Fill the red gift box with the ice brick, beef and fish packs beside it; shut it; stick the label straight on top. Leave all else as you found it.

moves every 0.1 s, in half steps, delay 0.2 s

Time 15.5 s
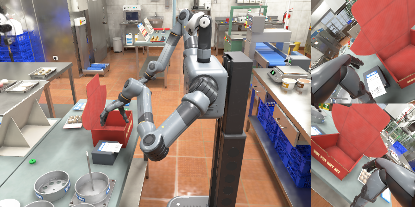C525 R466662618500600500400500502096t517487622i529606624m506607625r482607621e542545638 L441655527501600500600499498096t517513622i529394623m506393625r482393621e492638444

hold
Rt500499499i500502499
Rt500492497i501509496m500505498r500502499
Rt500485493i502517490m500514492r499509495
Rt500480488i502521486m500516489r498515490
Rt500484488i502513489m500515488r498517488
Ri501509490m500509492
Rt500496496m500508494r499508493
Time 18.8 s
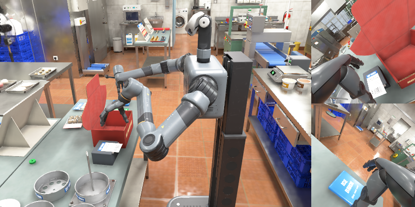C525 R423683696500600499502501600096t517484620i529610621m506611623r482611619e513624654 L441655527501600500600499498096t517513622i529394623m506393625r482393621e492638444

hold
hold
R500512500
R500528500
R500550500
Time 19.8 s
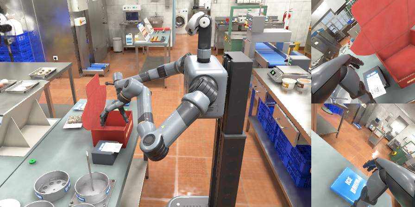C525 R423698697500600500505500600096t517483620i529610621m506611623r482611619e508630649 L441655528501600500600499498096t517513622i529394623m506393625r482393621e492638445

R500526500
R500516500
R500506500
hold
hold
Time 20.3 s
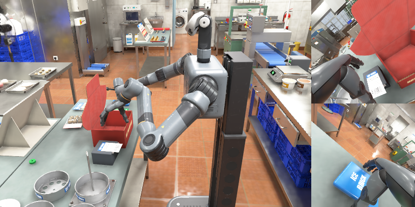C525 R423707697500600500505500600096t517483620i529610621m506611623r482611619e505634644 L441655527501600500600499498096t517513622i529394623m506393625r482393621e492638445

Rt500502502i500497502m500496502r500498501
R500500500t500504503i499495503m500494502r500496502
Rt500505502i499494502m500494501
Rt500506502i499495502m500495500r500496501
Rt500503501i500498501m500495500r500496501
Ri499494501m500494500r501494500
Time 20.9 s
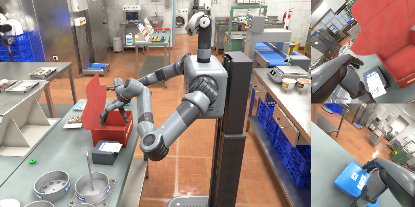C525 R423707697500600500505500600096t517488622i529604624m506605624r482607621e505634644 L441655527501600500600499498096t517513622i529394623m506393625r482393621e492638445

Rm500494500r501494500
Rt500504501i500495500m500495500r500495500
Rt500508501i500503500m500494500r500495500
Rm500499501r500495500
Rt500508502i500496501m500498501r501494500
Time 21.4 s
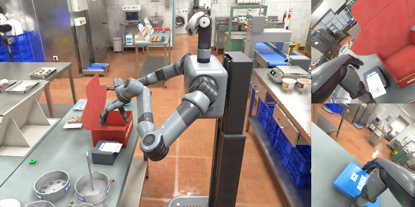C525 R423707697500600500505500600089t517492623i528598625m506597624r483599621e505634644 L441655528501600500600499498096t517513622i529394623m506393625r482393621e492638445

Rt500515503i499489501m500494500r500497501
Rt500522503i499487501m500491500r500496501
Ri499491501
Rr500497500
hold
hold
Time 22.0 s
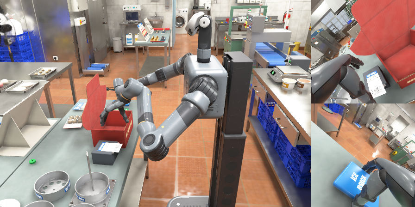C525 R423707697500600500505500600086t517495624i528597625m506597625r483597621e505634644 L441655527501600500600499498096t517513622i529394623m506393625r482393621e492638445

R500492500e503490508
R502482500
R502462498500498500500
R503442493500496500500
R507428477500486500500
R514426456498474500500
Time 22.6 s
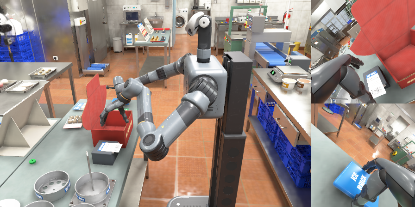C525 R423702697500600500504500600086t517495624i528597625m506597625r483597621e507632647 L441655528501600500600499498096t517513622i529394623m506393625r482393621e492638445

R520432430498460500500
R525442410496448499500e573450546
R527448395496442499500e570438540
R529450391496438499500t500520502i500490501r500496501
R529452391496438499500
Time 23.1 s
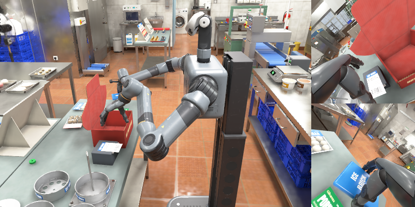C525 R427684679500600499470501595086t517495624i528597625m506597625r483597621e523622659 L441655528501600500600499498096t517513622i529394623m506393625r482393621e492638445

R527452391496438499500
R527454389496440499500
R523460390496444501500
R512470387496452501500
R502480385498460500500e486508498
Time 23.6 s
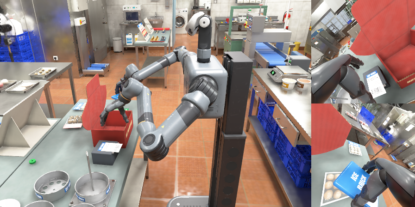C525 R434672649501600498423503564086t517495624i528597625m506597625r483597621e537605665 L441655528501600500600499498096t517513622i529394623m506393625r482393621e492638445

R491490382498468500500
R485498383500474500500
R483502381500476502500
R485502379500476502500
R485502381500478502500
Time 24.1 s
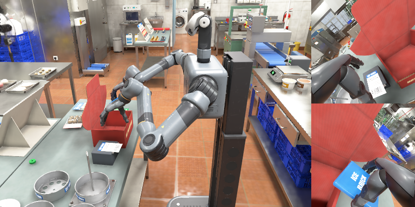C525 R433669618502600498407502536086t517495624i528597625m506597625r483597621e531610664 L441655528501600500600499498096t517513622i529394623m506393625r482393621e492638445

R483502379500478502500e429552458
R484502391502480502500e435540457
R488502405500482502500e443532458
R492500432500486502500
R496500458500490502500
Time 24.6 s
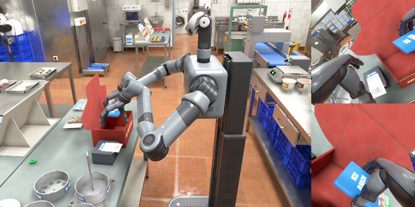C525 R428670586501600500401501516086t517495624i528597625m506597625r483597621e513627653 L441655527501600500600499498096t517513622i529394623m506393625r482393621e492638445

R499498482
hold
R500498500
hold
R500500500
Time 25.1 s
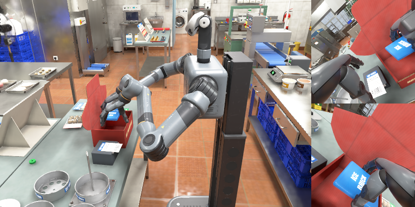C525 R427670579500600500401500510086t517495624i528597625m506597625r483597621e507630649 L441655527501600500600499498096t517513622i529394623m506393625r482393621e492638445

R500510500
R500524500
R500546500
R500566500
R500582500
R502588500
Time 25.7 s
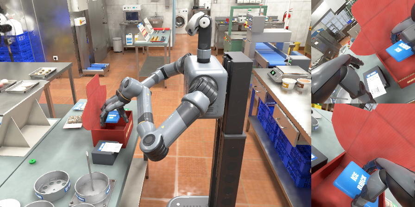C525 R427676579500600500401500510086t517495624i528597625m506597625r483597621e508632648 L441655527501600500600499498096t517513622i529394623m506393625r482393621e492638445

R502584500i500490502r499497500e510526486
R502576500i500490502r499497500e506522487
R500558500i500490501r499497500
R500542500i500490501r500496500
R500524500i500490501r500496501
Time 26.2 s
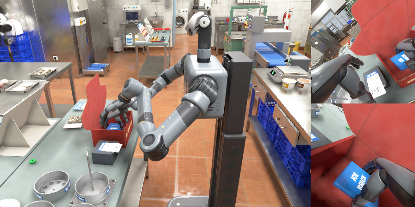C525 R427699579500600500401500510086t517495624i528597625m506597625r483597621e511640644 L441655528501600500600499498096t517513622i529394623m506393625r482393621e492638445

R502514500i500490502r500496501
Ri500490502r499496501
R500500500i500490501r499497500
Ri500490501r499497500
Ri501490501r499497500
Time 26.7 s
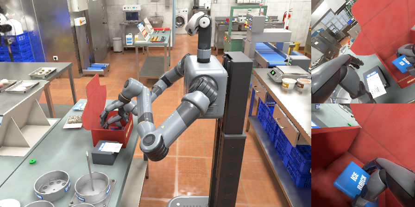C525 R427706579500600500401500510086t517495624i528597625m506597625r483597621e512643643 L441655527501600500600499498096t517513622i529394623m506393625r482393621e492638445

Rt500515502i500493501m500494500r500497500
Rt500505501i500498501m500498500r500499500
Rt500499500i500501500m500501500r500501500
Rt500499500i500501500m500501500r500502500
Rt500499500i500502500m500502500r500502500
Rt500499500i500502500m500503500r500503500
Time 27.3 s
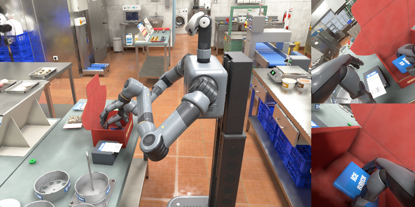C525 R427706579500600500401500510089t517493623i528598625m506598625r483598621e512643643 L441655527501600500600499498096t517513622i529394623m506393625r482393621e492638445

Rt500496499i500505499m500507500r499507500
Rt500493498i501507498m500509499r499509499
Rt500495498
hold
hold
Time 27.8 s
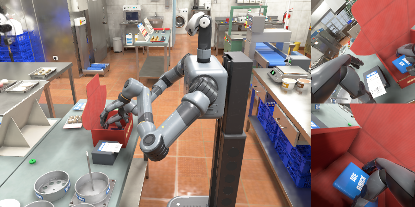C525 R427706579500600500401500510096t516487622i529605624m506606624r482607621e512643643 L441655527501600500600499498096t517513622i529394623m506393625r482393621e492638445

hold
R500492500i500501500 L498498488499502496500
R500482500 L494498475501502490500
R500460500 L488498461502502484500
R502438498 L488496455501504480500
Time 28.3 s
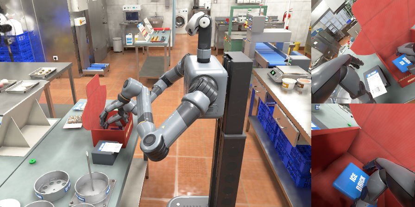C525 R427705579500600500401500510096t516486621i529607623m506608624r482608620e512643643 L441655526503600500600497497096t517513622i529394623m506393625r482393621e492638444

R500416500e486466516 L490496459499504482500
R502400502e484458518 L492496469500504488500
R503390508500500498500e487454520 L496498484501502494500
R506386513499498496500e491450523
R510386525499496496500e500444528 L500500500
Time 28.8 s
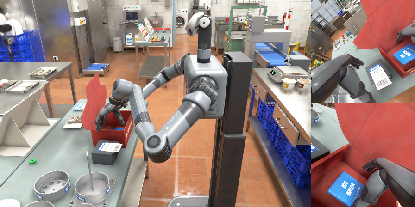C525 R427684579500600500401500510096t516486621i529606623m506608624r482608620e510636647 L438654516517598500598483494096t517513622i529394623m506393625r482393621e495635439

R513388536499496496500e511438533
R517390546499494494500e519432536
R517390550499494494500e525430535
R517390550497494494500e529426530
R519392550497494492500e532428526
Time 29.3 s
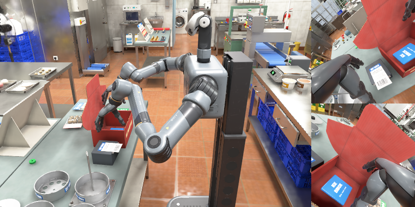C525 R431653588503600499400503506096t516486621i529606623m506608624r482608620e512620655 L439654516518598500598482494096t517513622i529394623m506393625r482393621e495635439

R519390552499494492500e529436518
R518390552499494494500e528440514
R518390552497494494500
R518392552497494494500
R517400546499494494500
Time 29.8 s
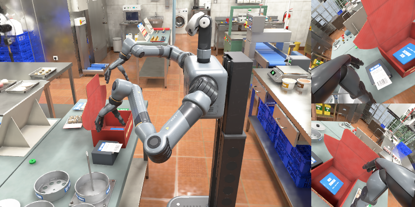C525 R436623601508600497400508500096t516486621i529606623m506608624r482608620e521602661 L438654516518598500598482494096t517513622i529394623m506393625r482393621e495636439

R514412540499496494500
R508438529
R505460520500498498500
R503482508
hold
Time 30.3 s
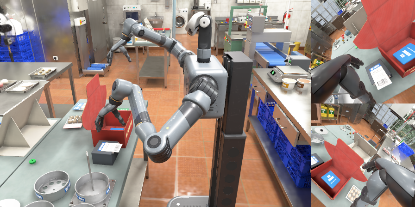C525 R440600612512599496401512496096t516486621i529606623m506608624r482608620e524592662 L439654516518598500598482494096t517513622i529394623m506393625r482393621e495635439

R500500500
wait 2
B500500503
B500500509
B500500517
B500500525
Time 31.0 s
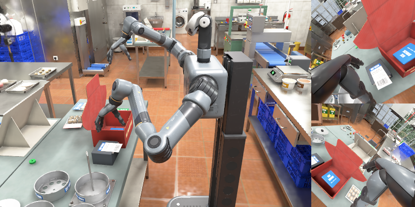C525 R440599612513599496401512495096t516486621i529606623m506608624r482608620e524591662 L439654515518598500598482494096t517513622i529394623m506393625r482393621e495635438

L499500496 B500500531
R499498496 B500500537
B500500542
L502500500 B500500548
B500500552
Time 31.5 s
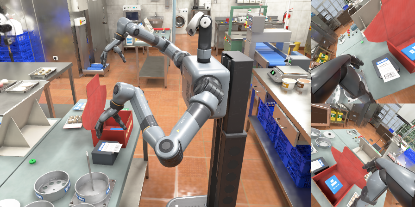C525 R432599598513599497402512484096t516486621i529606623m506608624r482608620e512591657 L442654502518598502598482505096t517513622i529394623m506393625r482393621e505635432

R500500498 B500500557
B500500562
B500500568
L502500498 B500500571
B500500574
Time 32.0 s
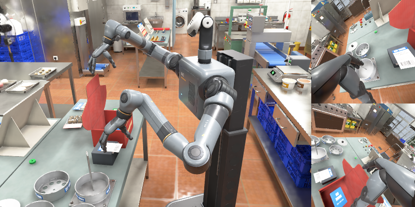C525 R422599568513599500408512464096t516486621i529606623m506608624r482608620e488591644 L452654476517598506595482526096t517513622i529394623m506393625r482393621e528635422

B500500577
R502500500 B500500581
L502498500500498500500 B500500583
B500500584
B500500585
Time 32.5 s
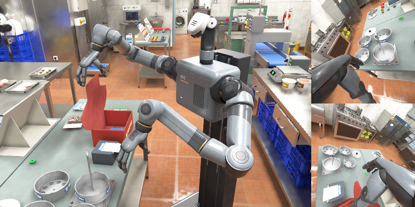C525 R419599526513599504422513439096t516486621i529606623m506608624r482608620e461592618 L475654447514598511583482552096t517513622i529394623m506393625r482393621e562635417

L500500500 B500500584
B500500584
B500500584
B500500583
B500500581
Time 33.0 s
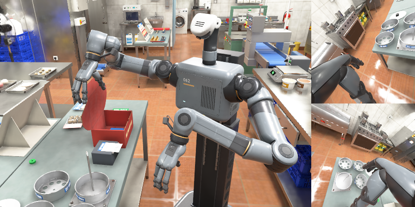C525 R430599481511599508445513417096t516486621i529606623m506608624r482608620e440592582 L508654423510598515562482576096t517513622i529394623m506393625r482393621e600635422

B500500578
B500500574
B500500572
B500500567
B500500563
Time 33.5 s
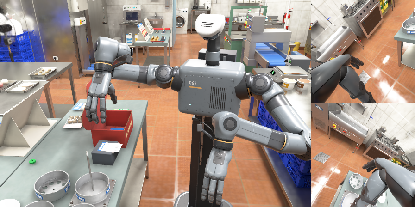C525 R453599444508599511472513405096t516486621i529606623m506608624r482608620e433592543 L544654412505598517537482591096t517513622i529394623m506393625r482393621e632635438

B500500558
B500500553
B500500547
L498500500 B500500541
R498500502 B500500535
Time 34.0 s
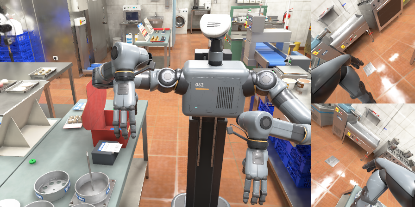C525 R476599421505599512494513401096t516486621i529606623m506608624r482608620e435592512 L572654410501598518515482597096t517513622i529394623m506393625r482393621e653635457

B500500528
R498500500 B500500522
L498498500500502500500 B500500516
R496498503 L496498501 B500500510
hold
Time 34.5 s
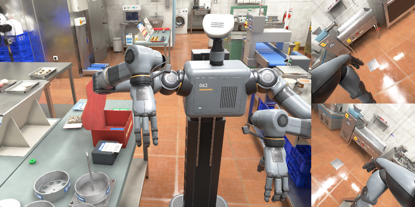C525 R490599412504599513505513401096t516486621i529606623m506608624r482608620e439591496 L587654412499598518504482598096t517513622i529394623m506393625r482393621e663635469

R498500500
hold
hold
hold
hold
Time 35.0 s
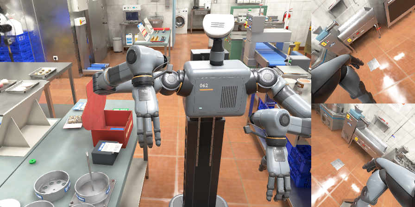C525 R491599412504599513507512401096t516486621i529606623m506608624r482608620e440591494 L588654412499598518504482598096t517513622i529394623m506393625r482393621e664635471

B498500500
B493500501
B487500501
B480500501
B474500501
B468500502
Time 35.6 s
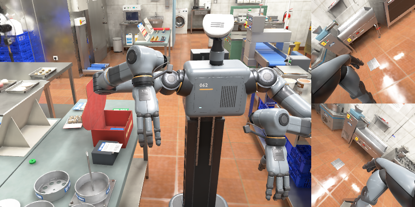C525 R491599414504599513507513401096t516486621i529606623m506608624r482608620e440591497 L588654415499598518504482598096t517513622i529394623m506393625r482393621e664635474

B462500502
B457500502
B452500502
B447500503
B443500503
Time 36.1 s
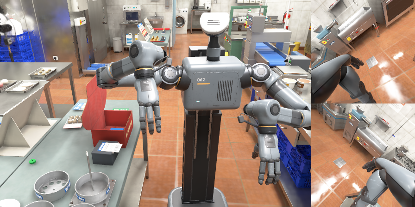C525 R491599432504599513507513401096t516486621i529606623m506608624r482608620e440591515 L588654434499598518503482598096t517513622i529394623m506393625r482393621e664635493

B439500503
B436500503
B433500503
B430500503
B430500503
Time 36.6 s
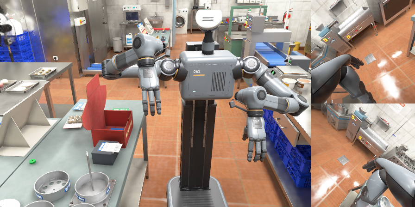C525 R492599464504599513508513401096t516486621i529606623m506608624r482608620e439591546 L589654466499598518502482598096t517513622i529394623m506393625r482393621e664635525

B429500503
B428500504
B427499504
B428499504
B430500502
